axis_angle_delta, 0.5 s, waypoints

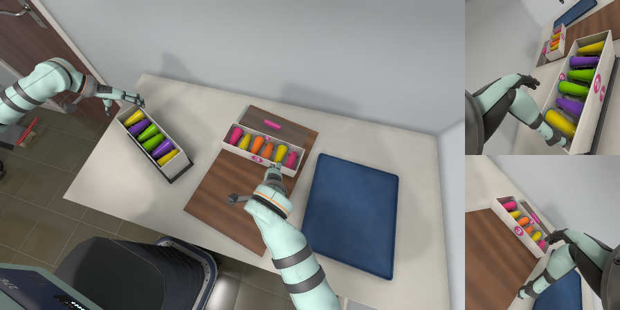R 503 -282 180, 0 0 -100, 100 6 0, 81, tips 13 -16 100, 18 95 100, 3 98 100. L 554 260 176, -1 -5 -100, -65 76 -3, 81, tips 13 19 99, 18 -98 99, 4 -98 100. Base. Camera 317 -292 760, 36 22 -91, 43 -90 -5

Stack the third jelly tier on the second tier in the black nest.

right position: 1.8 0.9 0.0; rotation: -0.03 -0.03 -1.00 3.6; thumb: 0.0 -0.4 -0.1; index: 0.0 0.4 -0.1; middle: 0.0 0.1 0.1
left position: 0.4 0.8 0.0; rotation: 0.11 0.01 0.99 28.0; thumb: 0.0 0.0 0.0; index: 0.0 0.0 0.0; middle: 0.0 0.0 0.0
base: 0.0 0.0 0.0
